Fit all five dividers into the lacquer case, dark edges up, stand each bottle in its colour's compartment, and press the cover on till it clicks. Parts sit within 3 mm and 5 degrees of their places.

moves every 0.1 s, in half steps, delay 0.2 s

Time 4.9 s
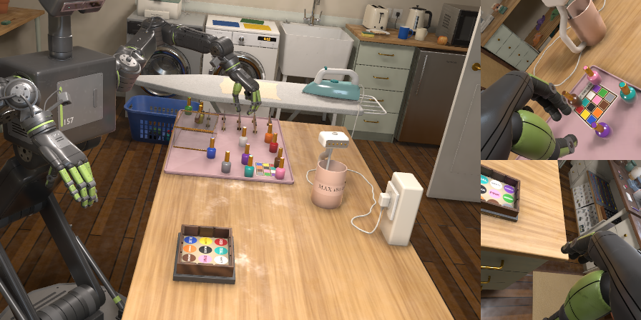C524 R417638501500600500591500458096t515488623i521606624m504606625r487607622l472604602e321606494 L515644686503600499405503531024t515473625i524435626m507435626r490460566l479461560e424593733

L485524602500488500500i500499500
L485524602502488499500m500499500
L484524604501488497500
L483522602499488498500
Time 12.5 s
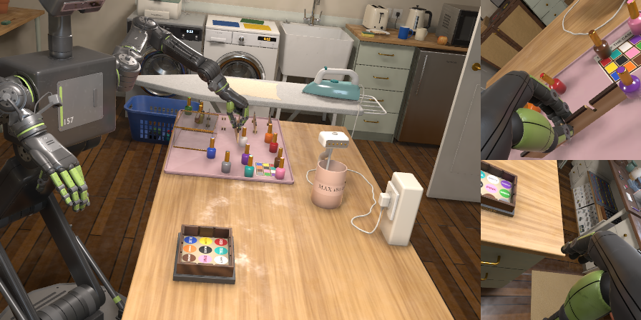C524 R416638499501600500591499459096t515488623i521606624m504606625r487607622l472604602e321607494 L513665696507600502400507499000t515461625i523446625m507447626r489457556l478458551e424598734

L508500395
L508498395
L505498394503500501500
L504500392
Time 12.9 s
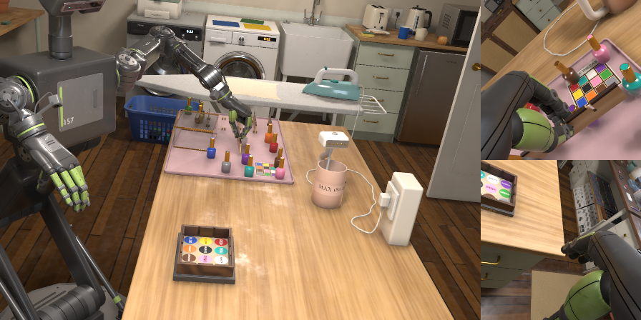C524 R416638499501600500591500459096t515488623i521606624m504606625r487607622l472604602e321607494 L515665670507600502400507500000t515461625i523446625m507447626r489457556l478458551e443605731

L504500392
L502498396
L499498396
L498498394501500502500e587542410
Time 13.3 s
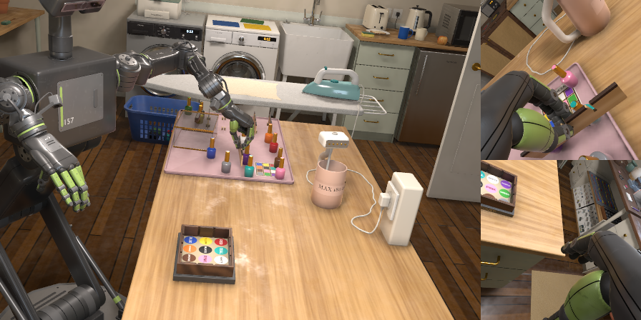C524 R416638499500600500591500459096t515488623i521606624m504606625r487607622l472604602e321607494 L516665649506600504400506500000t515461625i523446625m507447626r489457556l478458551e466616719

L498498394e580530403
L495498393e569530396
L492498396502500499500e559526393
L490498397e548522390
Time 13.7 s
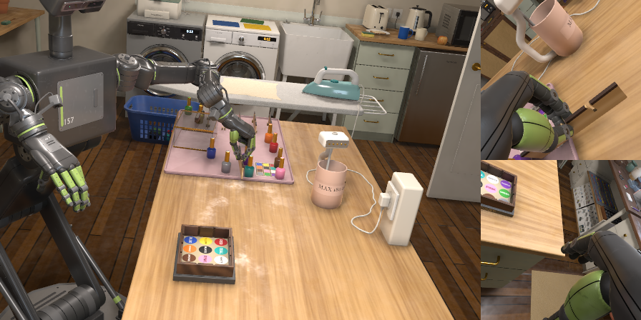C524 R416639499500600500591500459096t515488623i521606624m504606625r487607622l472604602e321607494 L516665626506600504400506500000t515461625i523446625m507447626r489457556l478458551e483624697

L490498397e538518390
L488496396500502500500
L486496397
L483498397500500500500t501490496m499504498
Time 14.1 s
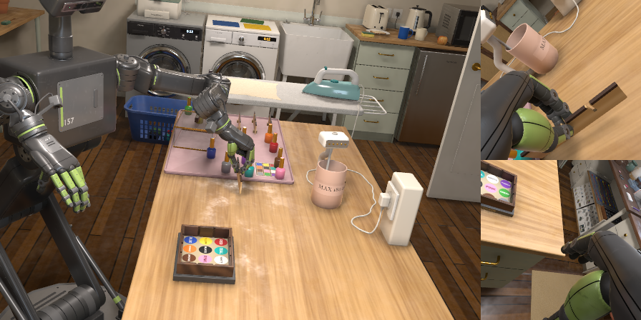C524 R416638499500600500591500459096t515488623i521606624m504606625r487607622l472604602e321607494 L514665602506600505400506500000t515458624i523447625m507448625r489457556l478458551e492628673

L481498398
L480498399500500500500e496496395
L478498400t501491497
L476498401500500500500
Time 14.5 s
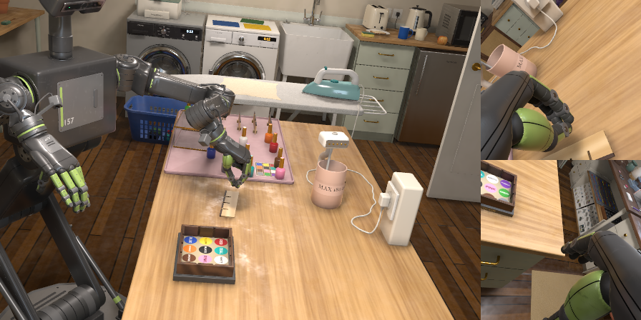C524 R416638498500600500591500459096t515488623i521606624m504606625r487607622l472604602e321607494 L510665576505600506400505500000t515456623i523448625m506449625r489457556l478458551e493629648

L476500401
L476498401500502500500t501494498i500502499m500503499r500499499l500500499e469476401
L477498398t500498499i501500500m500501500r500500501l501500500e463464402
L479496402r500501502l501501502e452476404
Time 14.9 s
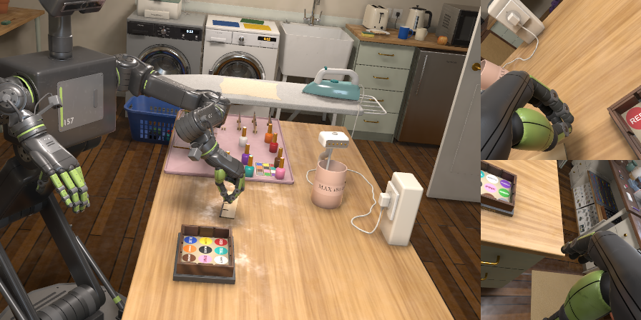C524 R416639498500600500591500459096t515488623i521606624m504606625r487607622l472604602e321607494 L506666556504600507400504500000t515456624i523448625m506449625r489457556l478458551e488626626

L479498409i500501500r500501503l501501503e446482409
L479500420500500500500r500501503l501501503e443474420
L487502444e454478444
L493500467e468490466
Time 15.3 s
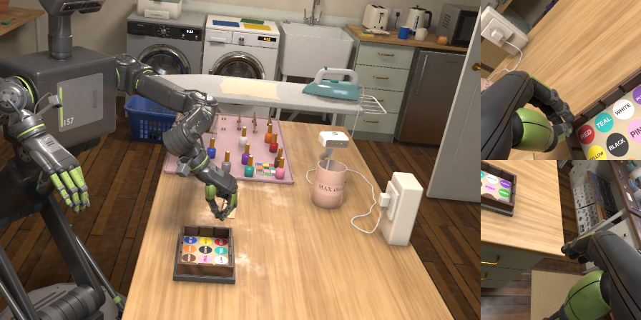C524 R416639498500600500591500459096t515488623i521606624m504606625r487607622l472604602e321607494 L501666532504600508400504500000t515457624i524447625m506448625r490458559l478459553e476621606

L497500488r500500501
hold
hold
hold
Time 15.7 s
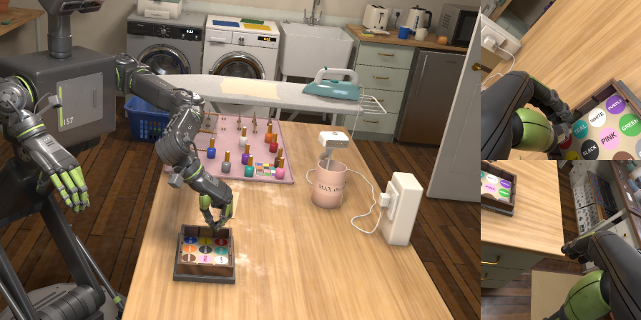C524 R416639498500600500591500459096t515488623i521606624m504606625r487607622l472604602e321607494 L500666527504600508400504500000t515457624i524447625m506448625r490458560l479459554e472619601

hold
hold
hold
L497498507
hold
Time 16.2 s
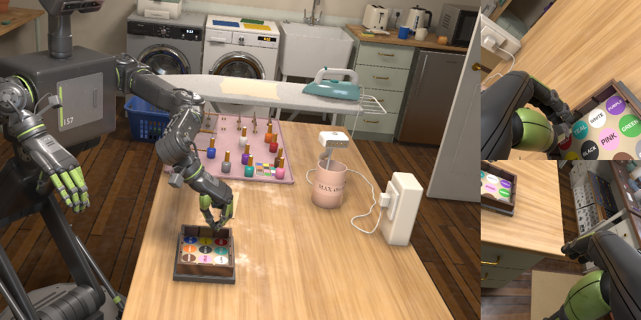C524 R416639498500600500591500459096t515488623i521606624m504606625r487607622l472604602e321607494 L500666527504600507400504500000t515457624i524447625m506448625r490458560l479459554e472619601

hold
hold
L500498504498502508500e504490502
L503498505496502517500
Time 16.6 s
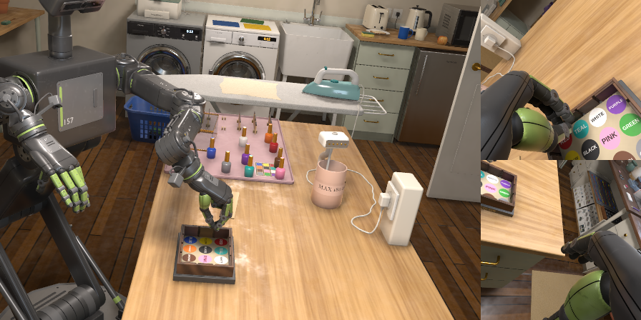C524 R416638498500600500591500459096t515488623i521606624m504606625r487607622l472604602e321607494 L500666528504600507400504500000t515457624i524447625m506448625r490458560l479459554e473619602

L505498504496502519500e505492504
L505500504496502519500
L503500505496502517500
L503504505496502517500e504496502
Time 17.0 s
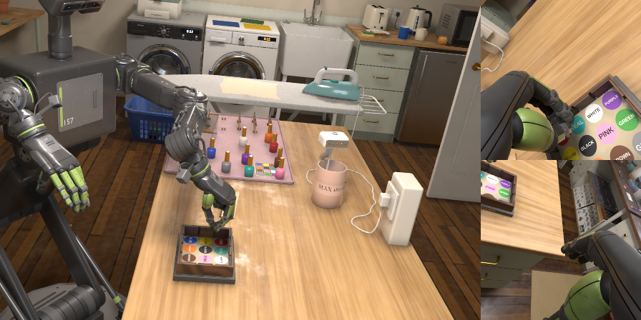C524 R416638498500600500591500459096t515488623i521606624m504606625r487607622l472604602e321607494 L500667528489599504401489502000t515457624i524447625m506448625r490458560l479459554e475618604

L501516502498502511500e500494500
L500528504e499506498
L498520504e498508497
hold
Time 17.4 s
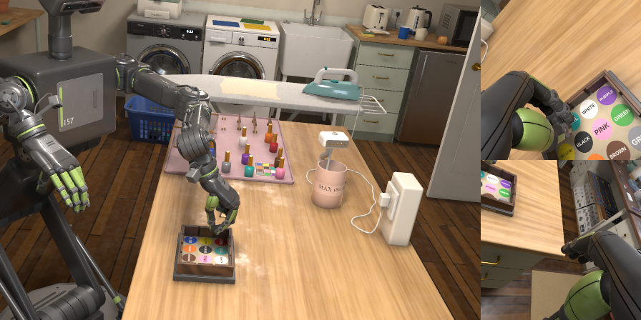C524 R416638498501600500591500459096t515488623i521606624m504606625r487607622l472604602e321607494 L500670528483598504402483503000t515457624i524447625m506448625r490458560l479459554e475618604

hold
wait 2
Lt500499500i500498501m500502499
Lt499510503i500485504m499507493l501500501
Lt500525504i500470504m498514475r500500502
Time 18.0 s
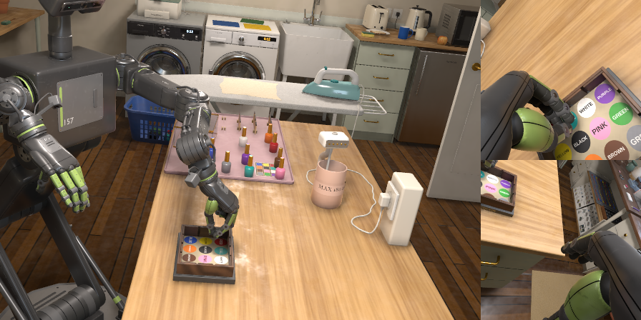C524 R416639498500600500591500459096t515488623i521606624m504606625r487607622l472604602e321607494 L500671528483599504402483503000t515458624i524446626m506449625r490458560l479459554e475618604

Lt498536502i494458499m499511460r500502503l500500502
Lt501541498i495465496m501503461r500501504l500501502
Lt501531496i496476495m501495474r500502503
Lt501521496i495488497m501496489r500500502l500500502
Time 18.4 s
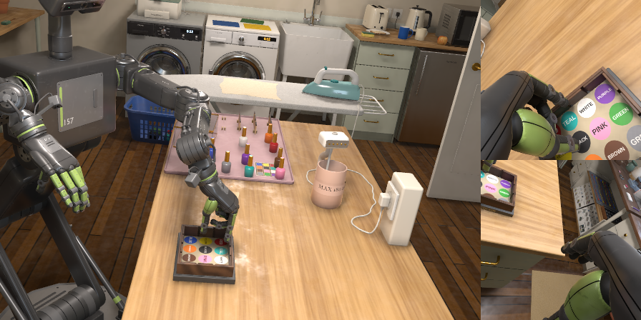C524 R416639498500600500591500459096t515488623i521606624m504606625r487607622l472604602e321607494 L500671528483599504402483503051t514497626i519403626m506460582r490460564l479460557e475618604

Lm500497496r500500502l500500502
hold
L499494503
L499488503l500501501
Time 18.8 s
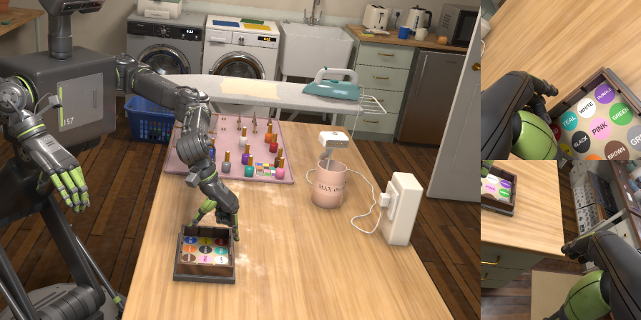C524 R416639498500600500591500459096t515488623i521606624m504606625r487607622l472604602e321607494 L500671528483599504402483503071t515512623i515396624m506456575r490460566l478460559e475618604

L499482503
L499480503
L499484503
hold
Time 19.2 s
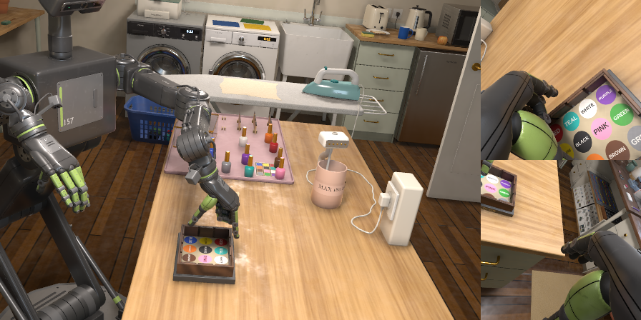C524 R416638498500600500591500459096t515488623i521606624m504606625r487607622l472604602e321607494 L500669528483598503402483503071t515512623i515397624m506456575r490460566l478461559e475617604

hold
hold
B498500504
B491498515
B483496531
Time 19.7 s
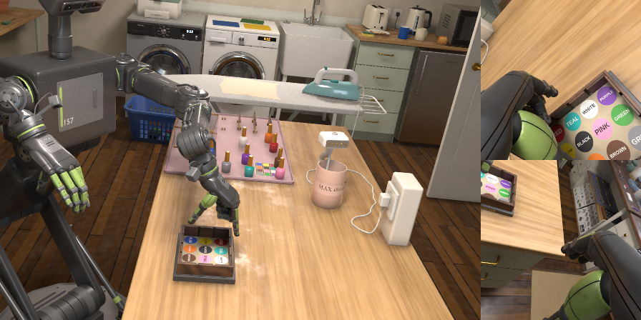C524 R416639498500600500591500459096t515488623i521606624m504606625r487607622l472604602e321607494 L500668528483598503402483503071t515512623i515397624m506456575r490460566l478461560e475616605

B475494547
B468492558
B464491564
L498496504 B463491566
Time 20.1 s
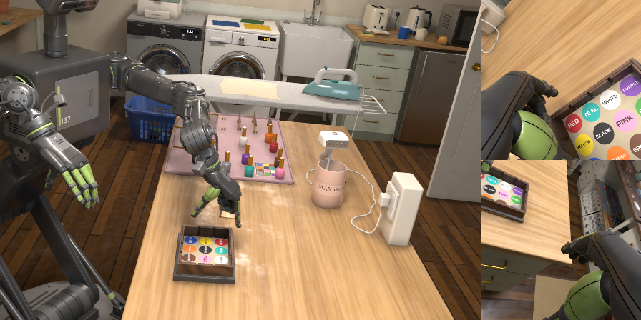C524 R421639506500600500595500470096t515488623i521606624m504606625r487607622l472604602e327608491 L501668545483598502402483492071t515512623i515397624m506456575r490460566l478461560e466616621

B464491565
B468492558
B474494548
B482496534
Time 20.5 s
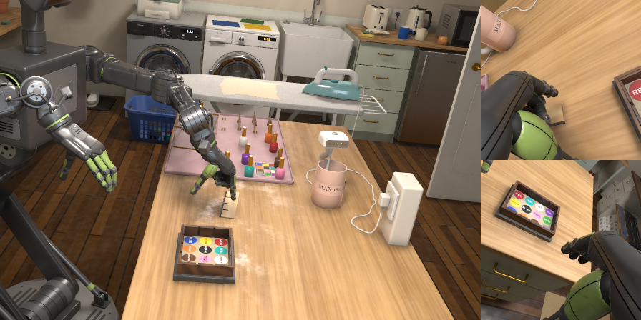C524 R426638524500600500600500491096t515488623i521606624m504606625r487607622l472604602e337607488 L496667579483599498406483471071t515512623i515397624m506456575r490460566l478461560e448616643

B491498518
hold
hold
hold
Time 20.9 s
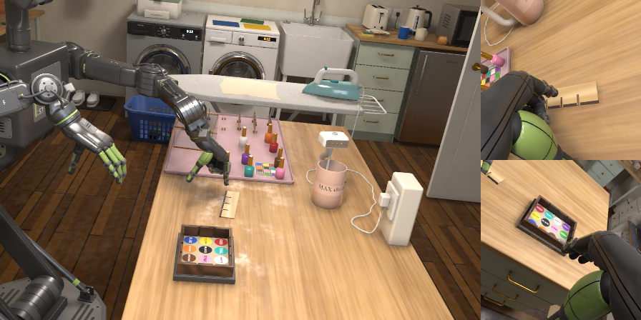C524 R427638529500600500600500498096t515488623i521606624m504606625r487607622l472604602e341607487 L493667588483599496408483465071t515512623i515397624m506456575r490460566l478461560e441616649

hold
hold
hold
hold
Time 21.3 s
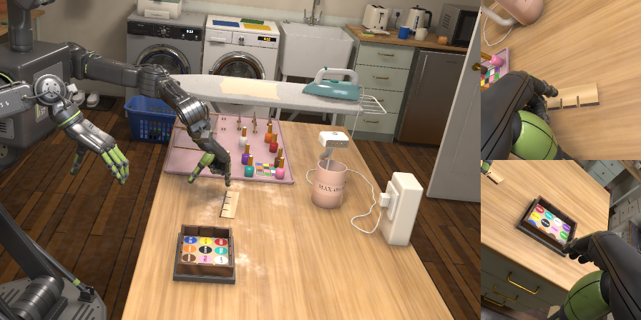C524 R428638529500600500600500498096t515488623i521606624m504606625r487607622l472604602e341607487 L493668588483599497408483465071t515512623i515397624m506456575r490460566l478461560e441616649

hold
hold
L499498503t500499500i500501500
L502500506499504498500t500489501i500512501
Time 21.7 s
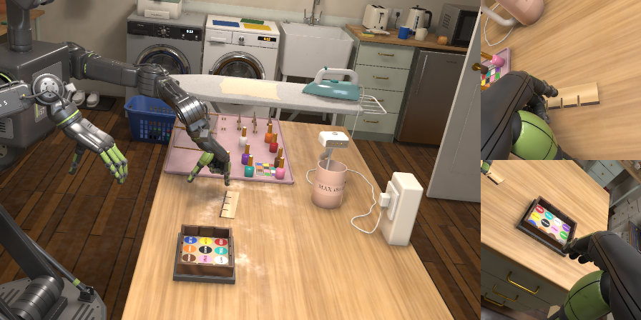C524 R428639529500600500600500498096t515488623i521606624m504606625r487607622l472604602e341607487 L494668588483598497408483465071t515512623i515397624m506456575r490460566l478461560e441616649

L507504510501508497500t500485501i500512501
L516512518501512494500t500486499i500509500
L524518523500518493500t500489493i500508491
L530526528499524491500t500488485i500510485
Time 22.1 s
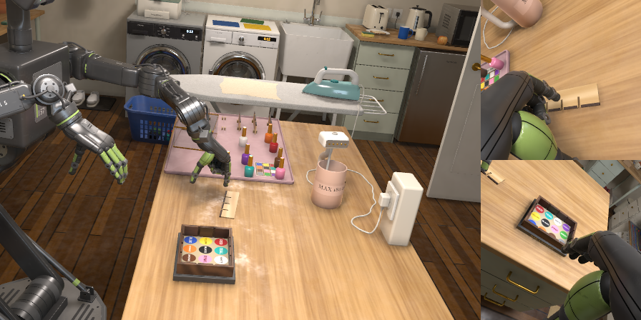C524 R427638528500600500600500498096t515488623i521606624m504606625r487607622l472604602e341607487 L496669590485599498406485470051t515498624i515409626m506456575r490460566l478461560e442617652

L536530534500528488500t501490488i500509489
L537530535500530488500t500496499i500503499m500500498r500500499l501500499
L536530534498530489500t500499497i500501496m500500499r501500500l501500500
L532528531498526489500t498500497i500500496r501500500
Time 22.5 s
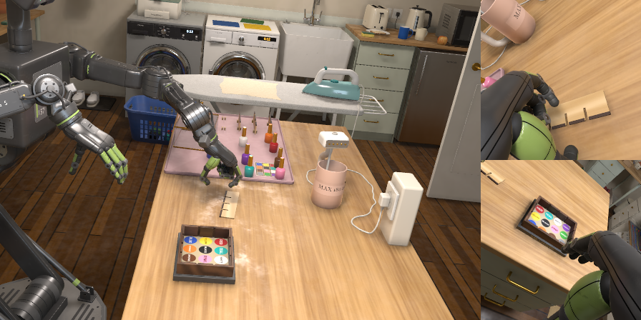C524 R428638529500600500600500498096t515488623i521606624m504606625r487607622l472604602e341607487 L503675596492600500401492487033t516486611i515420613m506456575r490460566l478461559e444621661

L526522526498522489500t500499494i500499495r500500501
L517518520498516494500i500500498m500500501r499500500
L510512512498508497500
L503504505499504498500
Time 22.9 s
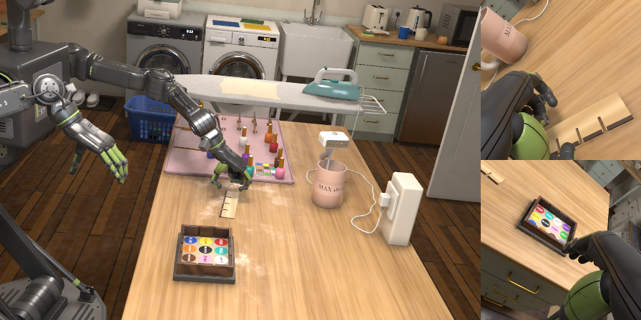C524 R428638529500600500600500498096t515488623i521606624m504606625r487607622l472604602e341607487 L510681602498600501400498506033t515485609i515420610m506456574r491460566l479461559e444625668

L499500503
hold
hold
L498508504499500498500
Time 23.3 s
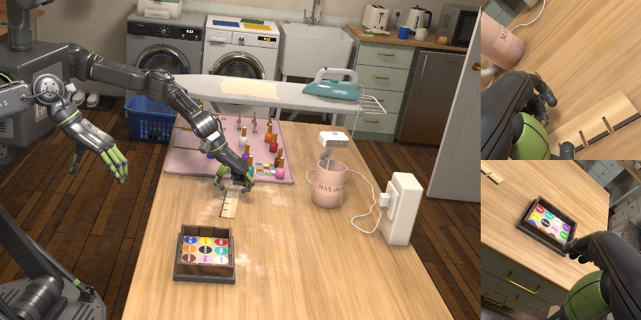C524 R428639528500600500600500498096t515488623i521606624m504606625r487607622l472604602e341607487 L511683602499600500400499509032t516485608i515421609m506456574r490460566l479461559e444626669

L497520502
L498532501499500498500e497512495
L498536501
L498532501
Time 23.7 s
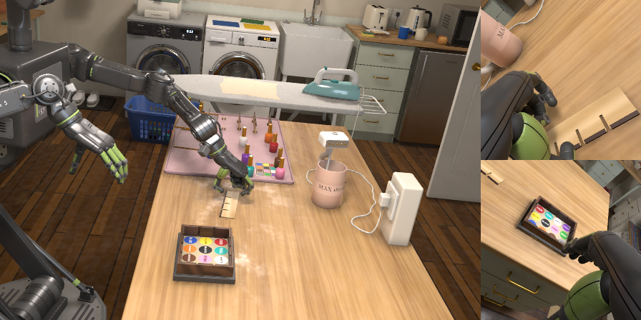C524 R428638529500600500600500498096t515488623i521606624m504606625r487607622l472604602e341607487 L511688602500600500400500510032t516485608i515421609m506456574r490460566l479461559e444628669

L497526499
L498520501499500498500
L498516504
L498508504
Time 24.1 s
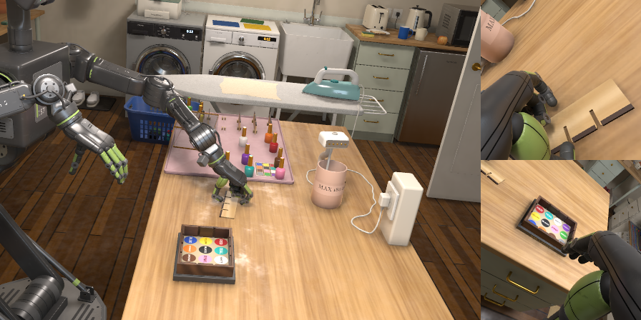C524 R428639528500600500600500498096t515488623i521606624m504606625r487607622l472604602e341607487 L511694602501600500400501510032t516485608i515421609m506456574r490460566l479461559e443631668

hold
Lt500501501
hold
hold
hold
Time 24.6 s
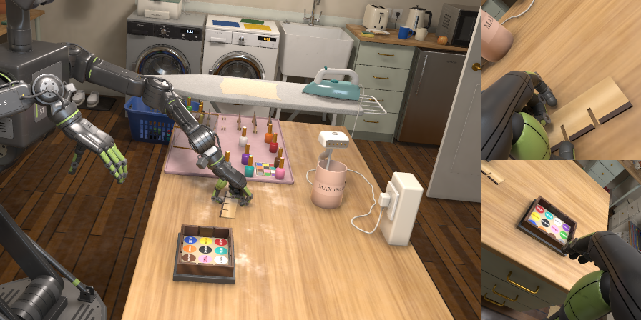C524 R427638529500600500600500498096t515488623i521606624m504606625r487607622l472604602e341607487 L511694602501600499400501509032t516485608i515421609m506456574r490460566l479461559e443631668

L498502504t501497499i501506498
Lt501495499i502510499
L499502503i501504499
Lt501495500i501505500
Lt500499500i500501500
Lt500498499i500504499m500500498r500500499l500500499
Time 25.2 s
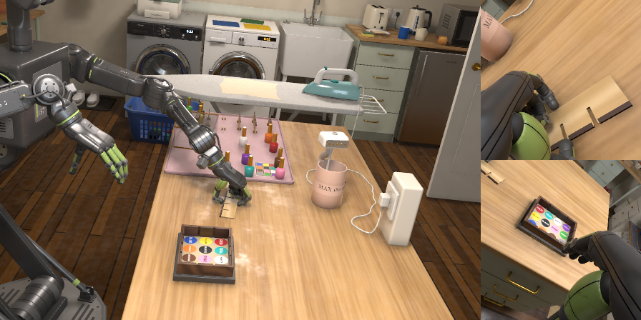C524 R427638529500600500600500498096t515488623i521606624m504606625r487607622l472604602e341607487 L511695602501600500400501509024t516481607i517428608m506456574r490460566l479461559e443632668

Lt500497499i500505498m500500497r500500497l500500497
L497500502t500496499
Lm500500497r500500497
Lm500500497r500500497l501499498
hold
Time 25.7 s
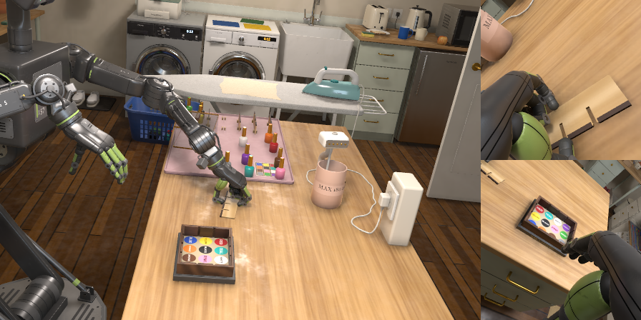C524 R428638529500600500600500498096t515488623i521606624m504606625r487607622l472604602e341607487 L511695602501600500400501510024t516481607i517427608m506456571r490460563l479461557e443632668

Lm501500497r500500497l501499498
L499494503m501500497r500499497l500500498
L499488503
L498482501t500498499m500500497l500499498
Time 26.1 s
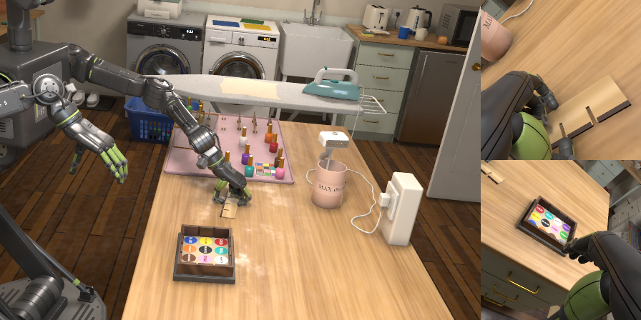C524 R427638529500600500600500498096t515488623i521606624m504606625r487607622l472604602e341607487 L511695602501600500400501510024t516481607i516427608m506456568r490460561l479460555e443631668

L497480502i501504499m500500499r500498499l500499499
L497478502t499499499m500500501r500499500l500499500
L498476501r500499501l500500501
L498474501r500500502l500501502
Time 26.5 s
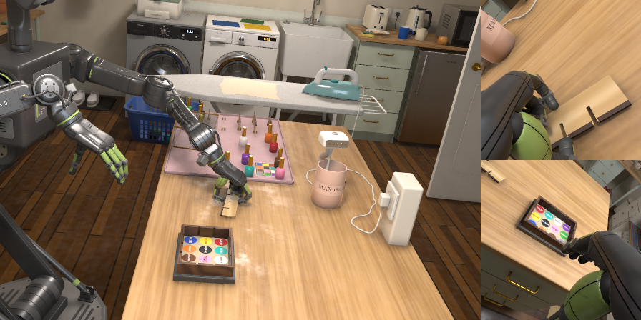C524 R428638529500600500600500498096t515488623i521606624m504606625r487607622l472604602e341607487 L511691602501600500400501509024t517481607i517427608m507456566r490458558l478459553e443630669

L499474503
L499482503
L498492504
hold
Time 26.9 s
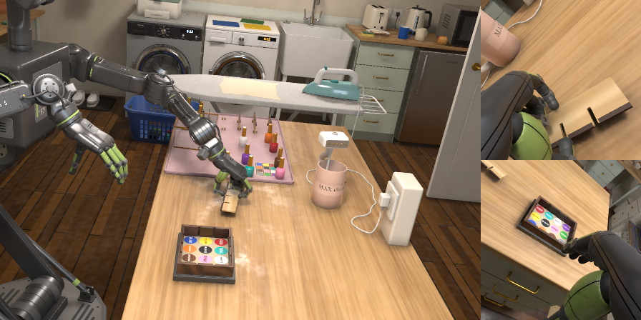C524 R428638529500600500600500498096t515488623i521606624m504606625r487607622l472604602e341607487 L511687602501600500400501509024t516481607i517428608m507456567r490458560l478460555e444628669

hold
L498486501
L498470504
L495446508e505468511
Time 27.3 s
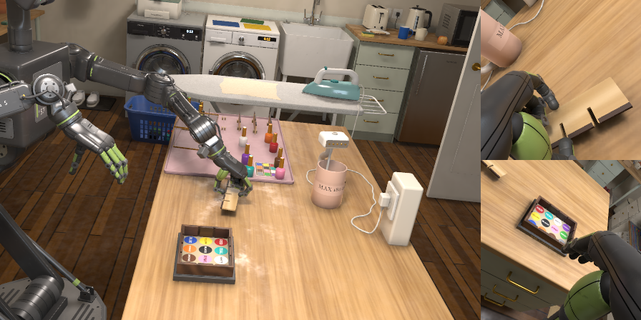C524 R428639529500600500600500498096t515488623i521606624m504606625r487607622l472604602e341607487 L511685602501600500400501509024t516481607i517428608m507456567r490458560l478460555e444627670

L492424517e508458519
L486412530e505454537
L479412545
L471424562
